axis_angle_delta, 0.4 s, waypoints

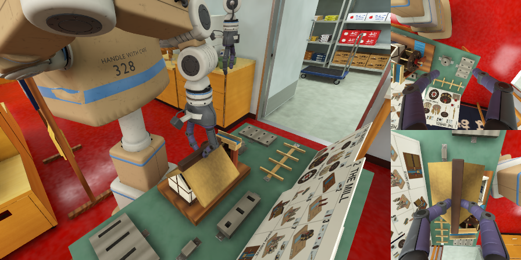R 377 -136 264, 0 0 -100, -94 35 0, 12, tips 0 -14 145, 0 14 146. L 320 309 362, 0 0 -100, 0 100 0, 66, tips 0 42 146, 0 -41 146. Base. Camera 542 -505 597, -37 75 -55, 91 41 -4

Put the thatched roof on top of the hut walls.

right position: -5.7 4.2 -2.1; gripper: 0.0; thumb: 0.0 1.7 -0.8; index: 0.0 -2.5 -1.2
left position: 0.0 0.0 0.0; gripper: 6.6; thumb: 0.0 0.0 0.0; index: 0.0 0.0 0.0
base: 0.0 0.0 0.0
